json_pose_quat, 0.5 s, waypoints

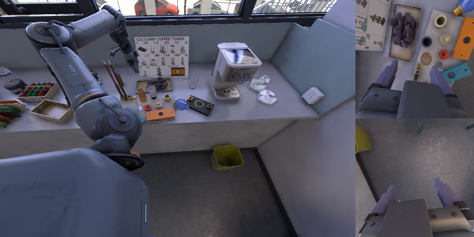R 530 -256 947, 0 0 -100, 0 -100 0, 94. L 20 845 1269, 15 21 -97, -1 -98 -21, 80. Base. Head 81 55. Camera 172 71 1717, 9 57 -82, 99 -16 0
{"right": {"position": [0.530, -0.256, 0.947], "rotation": [0.000, -1.000, 0.000, 0.000], "gripper": 0.094}, "left": {"position": [0.020, 0.845, 1.269], "rotation": [0.104, -0.992, 0.012, -0.076], "gripper": 0.080}, "base": [0.000, 0.000, 0.000], "head": [1.409, 0.959]}

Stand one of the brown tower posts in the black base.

{"left": {"position": [-0.102, 0.852, 1.336], "rotation": [0.022, -0.995, 0.091, -0.021], "gripper": 0.046}, "head": [1.407, 0.959]}
